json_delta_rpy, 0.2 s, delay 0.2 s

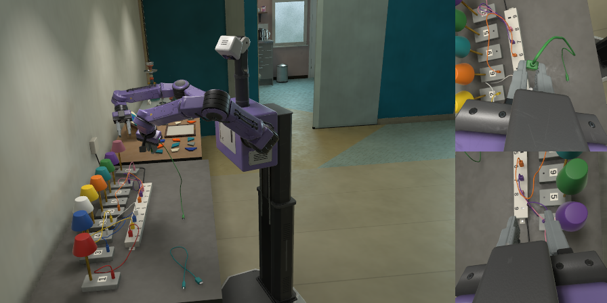R 527 -465 1117, 6 64 -77, 99 -15 -5, 40. L 459 -49 1162, -16 -59 -79, -79 55 -26, 16. Base. Camera 716 1592 1757, -32 -88 -36, -93 36 -4

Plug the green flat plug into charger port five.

{"left": {"position": {"x": 20.9, "y": -13.1, "z": -39.1}, "rotation": {"roll": 1.0, "pitch": 3.0, "yaw": 3.5}, "grip": 0.00}}
